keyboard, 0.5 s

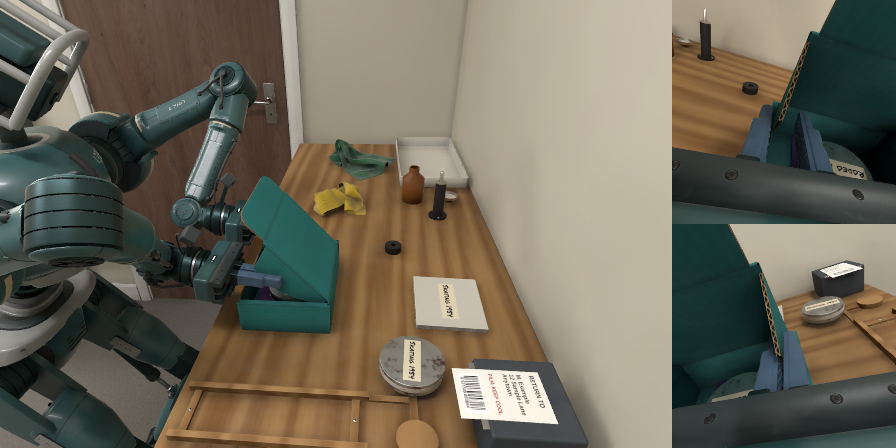R -111 431 557, 99 10 -14, -15 5 -99, 2. L -104 435 735, 99 14 -3, -3 -4 -100, 24. Base. Camera 539, -1 50 86, 100 2 0

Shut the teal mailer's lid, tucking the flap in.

L> a45 r8 s20 i10 e4 j14 z18
